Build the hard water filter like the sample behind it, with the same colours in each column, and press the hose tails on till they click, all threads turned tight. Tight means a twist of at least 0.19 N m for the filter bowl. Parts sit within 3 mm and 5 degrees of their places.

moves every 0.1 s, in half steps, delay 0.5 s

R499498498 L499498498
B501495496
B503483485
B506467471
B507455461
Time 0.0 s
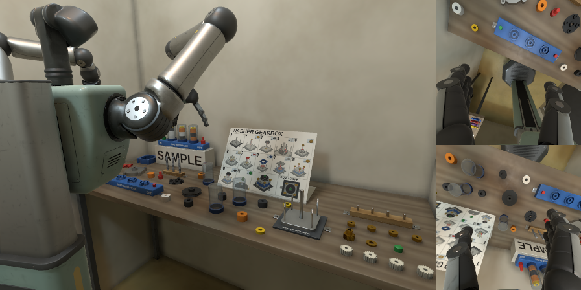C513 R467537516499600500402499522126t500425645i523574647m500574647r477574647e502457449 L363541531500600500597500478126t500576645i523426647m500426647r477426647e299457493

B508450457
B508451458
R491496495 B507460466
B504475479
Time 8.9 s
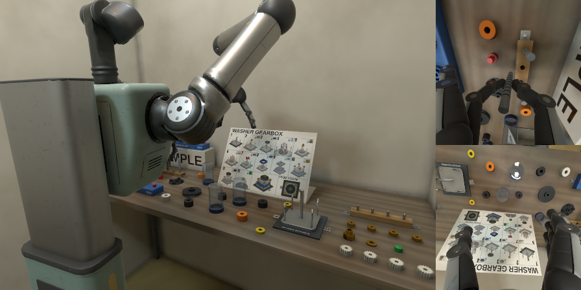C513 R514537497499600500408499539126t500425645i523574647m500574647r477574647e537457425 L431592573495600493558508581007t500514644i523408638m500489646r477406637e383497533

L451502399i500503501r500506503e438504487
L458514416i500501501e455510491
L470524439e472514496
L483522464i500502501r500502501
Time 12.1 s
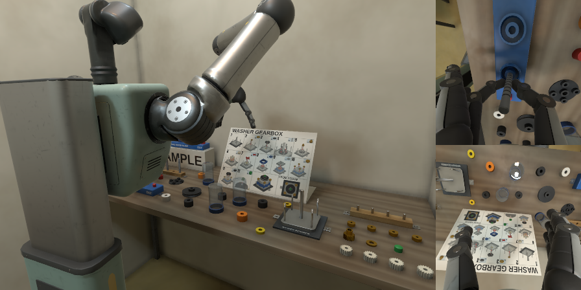C513 R514537497499600500408499539126t500425645i523574647m500574647r477574647e537457425 L410598530495600493557509581007t500514644i523412641m500489646r477422645e347496530

hold
Lt500493498m500509497
L499498498500498500500t500497499i500499500m500503499
Lt500501500m500499500
hold
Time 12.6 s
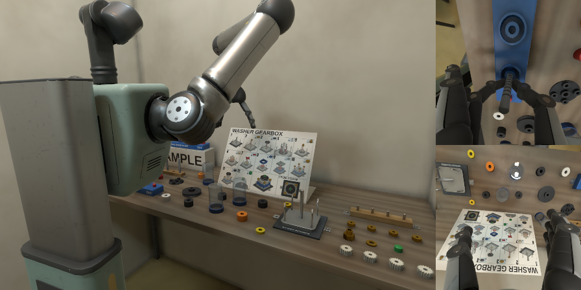C513 R514537497499600500408499539126t500425645i523574647m500574647r477574647e537457425 L410599530495600493557509581007t500514644i523412641m500489646r477422645e347497530

Lt500501500
Lt500501500i500501501m500500499
Lt500503500i500502502m500498500
Lt500507500i500496498m500493500r500493496
Lt500510500i500491494m500489501r500486492
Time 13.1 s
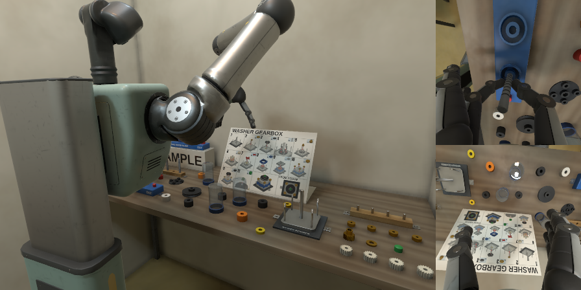C513 R514537497499600500408499539126t500425645i523574647m500574647r477574647e537457425 L410598530495600492557509582010t500514645i523413641m500487646r477422645e347497530

Lt500509500i500489492r500486492
Li500494495m500494500r500487491
Li500494495m500497500r500488492
Lt500501500i500494495m500499500r500490493
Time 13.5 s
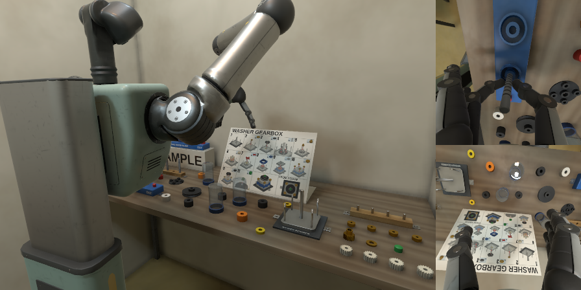C513 R514537497499600500408499539126t500425645i523574647m500574647r477574647e537457425 L410598530495600492557509582013t500516645i523413641m500486646r477422645e347497530

L499484498t500503500m500497500
L499462498i500497497r500497498
L501444497
L502434499i500499499e498458486
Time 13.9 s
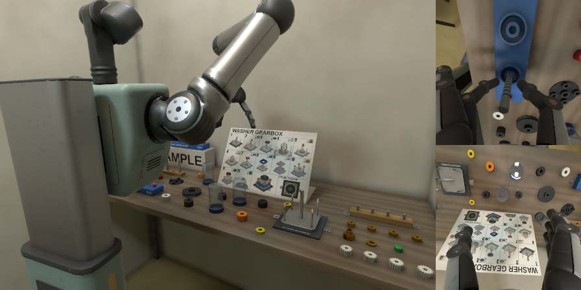C513 R514537497499600500408499539126t500425645i523574647m500574647r477574647e537457425 L410598530495600492557509582032t500525645i523404634m500476647r477406636e347497530

L517432519i500498498e517442484
L535444548e545452494
L554460571i500497497e565472505
L562482580i500496496e577490513
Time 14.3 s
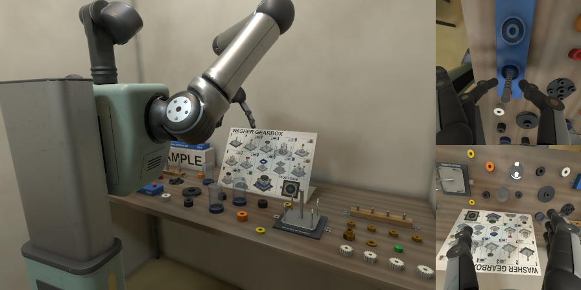C513 R514537497499600500408499539126t500425645i523574647m500574647r477574647e537457425 L409593530495600493557509582037t500528645i523399630m500474647r477399630e346495529

L563496582
L561500583502502499500i500497497
L561502583
L559502579
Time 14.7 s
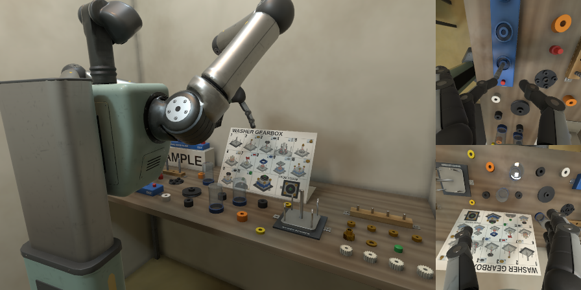C513 R514537497500600500408499539126t500425645i523574647m500574647r477574647e537457425 L415580537495600493557509582038t500529645i523400632m500473647r477398629e349485526

L559510579i500497498
L557522580
L545534561504502498500i500497497
L525540535
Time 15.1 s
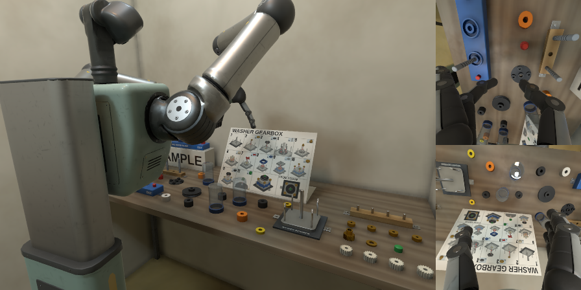C513 R514537497499600500408499539126t500425645i523574647m500574647r477574647e537457425 L429579556494600492557510581038t500529645i523400632m500473647r477398629e368484529

L508532514
hold
hold
hold
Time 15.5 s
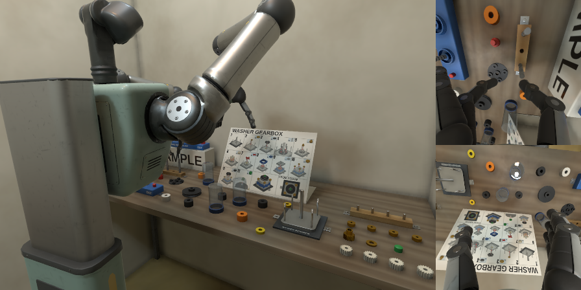C513 R514537497499600500408499539126t500425645i523574647m500574647r477574647e537457425 L441582572494599491557510581038t500529645i523399631m500473647r477398629e391491529

L497502499
L500512500t500496500m500504500
L500522500t500495500m500505500
L497536499t500495500m500505500
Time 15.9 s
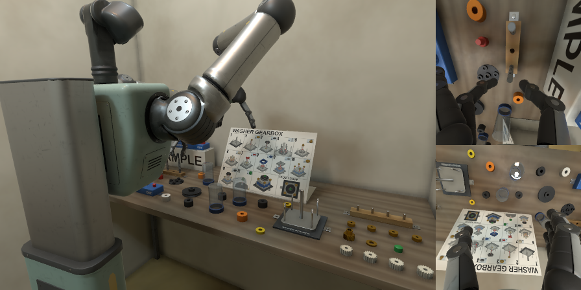C513 R514537497499600500408499539126t500425645i523574647m500574647r477574647e537457425 L445589577495600493558509581038t500529645i523397629m500473647r477398629e398497529

L497546499t500495500m500505500
L497550497t500495500m500505500
L497548497t500495500m500505500
L497538497t500495500m500505500
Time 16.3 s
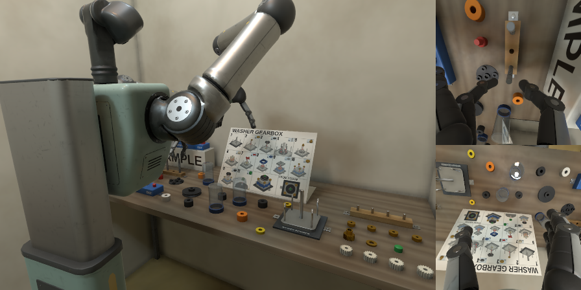C513 R514537497499600500408499539126t500425645i523574647m500574647r477574647e537457425 L445590577495600493558509581037t500528645i523397629m500474647r477398629e398497530

L499524498t500495500m500505500
Lt500495500m500505500
L497502497t500495500m500505500
L497498497t500495500m500505500
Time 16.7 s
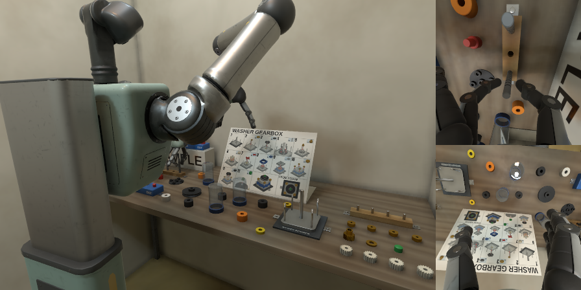C513 R514537497499600500408499539126t500425645i523574647m500574647r477574647e537457425 L445601577495600493558509581023t500522645i523397629m500481647r477398629e399503531

Lt500495500m500505500
Lt500498499i500501501m500504498
Lt500496498i500504503m500509496r500503503
L499496498t500493496i500506505m500513493r500506505
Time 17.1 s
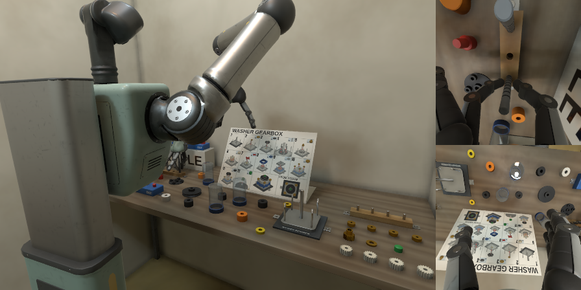C513 R514537497499600500408499539126t500425645i523574647m500574647r477574647e537457425 L445606577495600493558509581012t500516645i523397629m500486647r477398629e399507531

L499478498t500492496i500506505r500506505
L497456497t500491497i500506505m500513495r500506505
L487440490i500506505r500506505
L475438482i500507505m500512495r500506505
